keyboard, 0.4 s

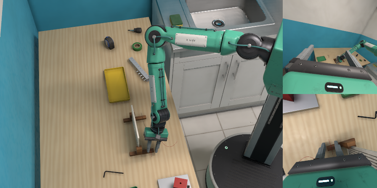R 28 1613 892, -18 91 -38, -97 -22 -7, 31. L 489 1031 509, -97 7 24, 23 -7 97, 110. Camera 1655, -1 79 61, 100 2 0

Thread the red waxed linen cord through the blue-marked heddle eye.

R> a2 f13 s6 x17
